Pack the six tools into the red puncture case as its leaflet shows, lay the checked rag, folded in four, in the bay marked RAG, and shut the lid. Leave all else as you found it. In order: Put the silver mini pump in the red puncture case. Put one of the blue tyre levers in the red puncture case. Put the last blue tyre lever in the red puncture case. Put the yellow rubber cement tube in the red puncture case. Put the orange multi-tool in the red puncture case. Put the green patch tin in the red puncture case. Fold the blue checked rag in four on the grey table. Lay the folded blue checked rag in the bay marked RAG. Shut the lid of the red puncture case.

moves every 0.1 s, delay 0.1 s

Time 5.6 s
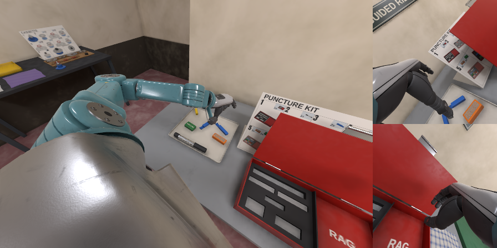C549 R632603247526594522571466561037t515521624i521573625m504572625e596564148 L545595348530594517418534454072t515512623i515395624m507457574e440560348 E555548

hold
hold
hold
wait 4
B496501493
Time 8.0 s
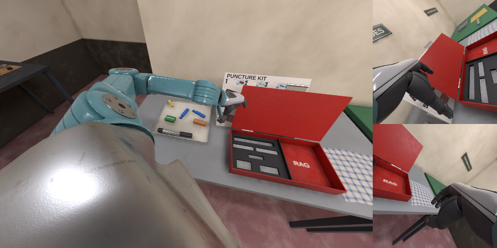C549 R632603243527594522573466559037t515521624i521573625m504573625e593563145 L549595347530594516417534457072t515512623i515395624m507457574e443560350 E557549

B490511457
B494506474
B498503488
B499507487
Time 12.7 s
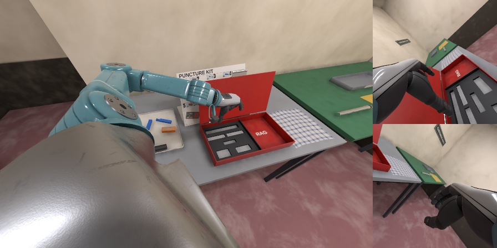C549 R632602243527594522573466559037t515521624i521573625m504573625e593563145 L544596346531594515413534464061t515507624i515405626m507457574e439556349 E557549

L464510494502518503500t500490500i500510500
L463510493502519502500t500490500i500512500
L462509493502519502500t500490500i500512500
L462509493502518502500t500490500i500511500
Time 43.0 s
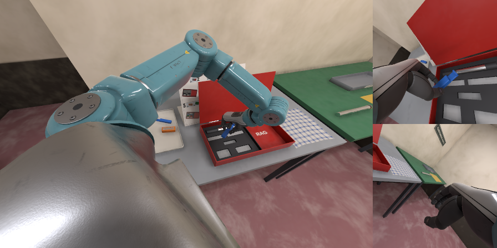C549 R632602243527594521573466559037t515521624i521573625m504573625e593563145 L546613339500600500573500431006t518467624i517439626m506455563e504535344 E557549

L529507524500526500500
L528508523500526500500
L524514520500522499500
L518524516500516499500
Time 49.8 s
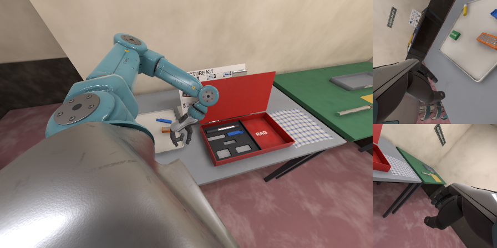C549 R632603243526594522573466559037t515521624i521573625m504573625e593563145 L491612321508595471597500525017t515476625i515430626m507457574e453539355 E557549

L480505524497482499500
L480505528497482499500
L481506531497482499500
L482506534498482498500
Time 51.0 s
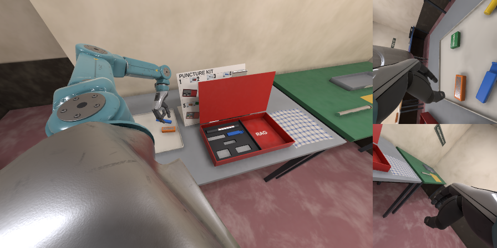C549 R632603243527594522573466559037t515521624i521573625m504573625e593563145 L469620365540589479547500588017t515476625i515430626m507457574e428543346 E557549

L485511536499482498500
L487515529500486498500
L492522518501492499500
L497524508
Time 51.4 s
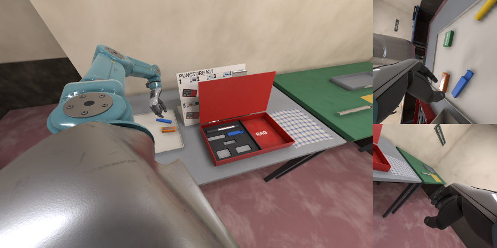C549 R632603243527594521573466559037t515521624i521573625m504573625e593563145 L463627379546588487525501597017t515476625i515430626m507457574e438547351 E557549

L499520503501499500500
L500512501
L500505500
hold
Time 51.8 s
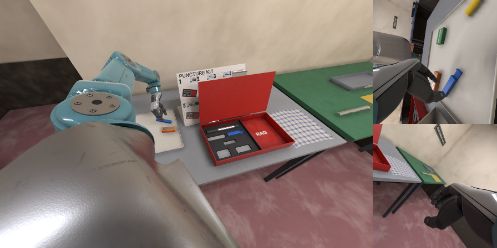C549 R632603243527594521573466559037t515521624i521573625m504573625e593563145 L463633380547588488524500597017t515476625i515430626m507457574e442550351 E557549

hold
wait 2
L500507500500499500500
L500513500
L500515500
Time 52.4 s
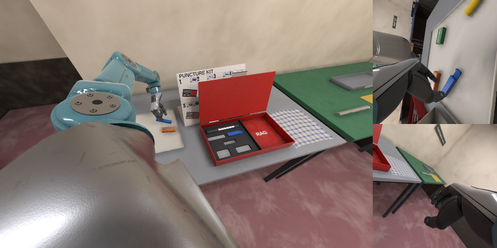C549 R632603243527594522573466559037t515521624i521573625m504573625e593563145 L463634380547588489524500597017t515476625i515430626m507457574e443551352 E557549

L500514500
L500511500
L500508500
L500505500
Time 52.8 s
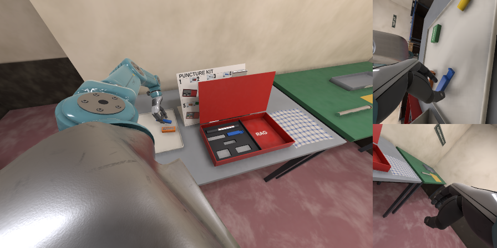C549 R632603243527594521573466559037t515521624i521573625m504573625e593563145 L463640380547588489524500597017t515476625i515430626m507457574e447556352 E557549

L500503500
hold
hold
hold
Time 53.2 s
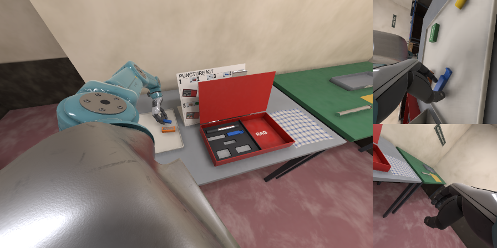C549 R632603243527594521573466559037t515521624i521573625m504573625e593563145 L463641380547588489524500597017t515476625i515430626m507457574e448558351 E557549

Lt499494500i500507500
hold
Lt500494500i501508500
Lt500495500i501508500
Lt501494500i501508500
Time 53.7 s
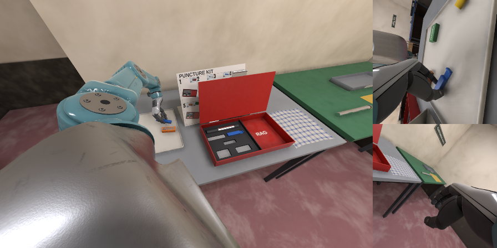C549 R632603243527594521573466559037t515521624i521573625m504573625e593563145 L463641380547588489523500597008t515470625i516437626m507457574e448558351 E557549

Lt501492498i501509497m500500499
Lt501485494i502516493m500500497
Lt502478491i504522490
L500494500i504520492m500500497
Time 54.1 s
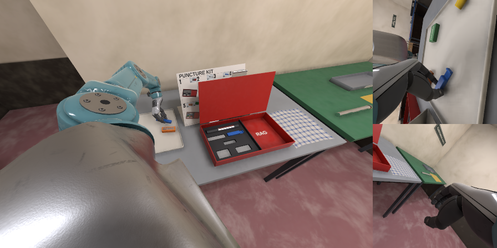C549 R632603243527594521573466559037t515521624i521573625m504573625e593563145 L463641380547588489523500597006t515469625i516440626m507457572e448558351 E557549

L500482500t502477492i503521492m500500497
L500469497500501500500t503479493m500500497
L501460491499504500500m500500497
L501462482499509500500
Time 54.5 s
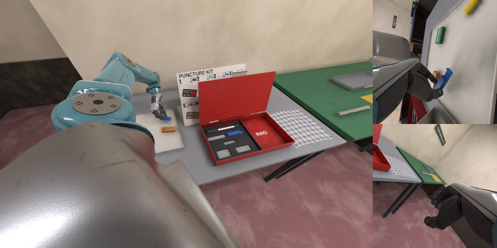C549 R632603243527594521573466559037t515521624i521573625m504573625e593563145 L463632379547588488525500597006t514469624i515440626m507457569e442551351 E557549

L503473471500514500500t503478493m500500497
L504482464500518500500
L505486461499519500500m500500497
L505489461499519500500
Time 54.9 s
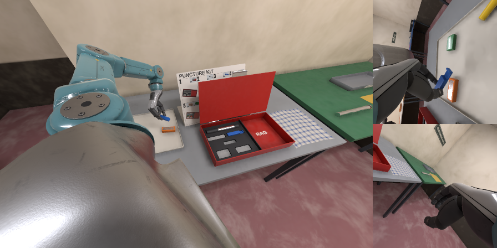C549 R632603243527594522573466559037t515521624i521573625m504573625e593563145 L464621366543588479545499589005t515469624i515440626m507457566e428543346 E557549

L505491461499519500500
L505491461499519499500m500499498
L504492461499519500500
L505493462499519500500
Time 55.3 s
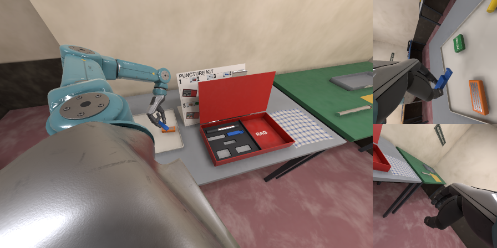C549 R632603243527594521573466559037t515521624i521573625m504573625e593563145 L466617349535588468568499573006t515468624i515440626m507456563e421542342 E557549

L506493463499518500500
L506493464499518500500
L507494466499519500500
L509495470500519500500
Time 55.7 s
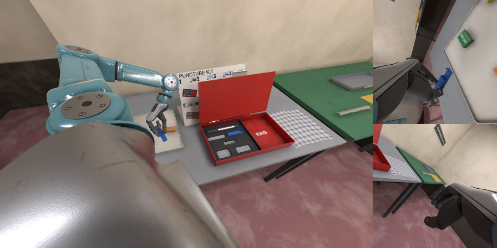C549 R632603243527594521573466559037t515521624i521573625m504573625e593563145 L468614333525588459586500552006t515468624i515440626m507456563e420541341 E557549

L511495473500519500500
L512495476499518500500
L513496480499518500500
L515497483499518500500
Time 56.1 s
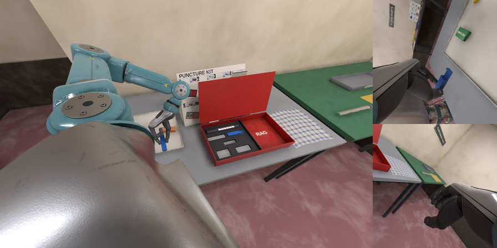C549 R632603243527594521573466559037t515521624i521573625m504573625e593563145 L472612321512588454597500526006t515468624i515440626m507456563e426542345 E557549

L517497486499519500500
L518497489500519499500e537500514
L520498492500518499500e539496513
L521499496500518500500e541497511
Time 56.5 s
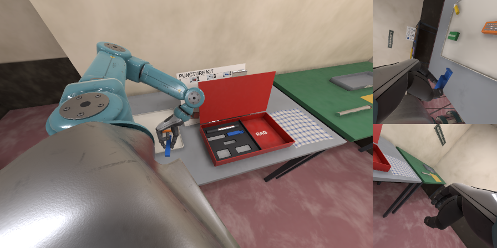C549 R632602243527594521573466559037t515521624i521573625m504573625e593563145 L479610315499588452600500498006t515468624i515440626m507456563e440543351 E557549

L523500499499518500500e541501508
L524500502500519500500
L525500505500519500500
L527500508500518500500
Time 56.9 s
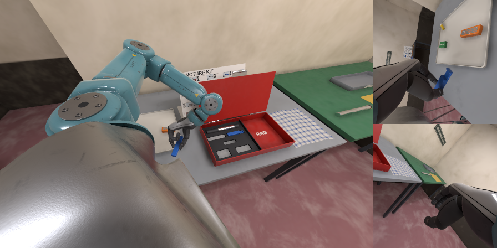C549 R632602243527594521573466559037t515521624i521573625m504573625e593563145 L489610316486588454596500470006t515468624i515440626m507456563e458543355 E557549

L529501511500518499500e540493498
L530502515500519499500e541485496
L531502518500519500500e539484494
L532503520500518500500e534491493
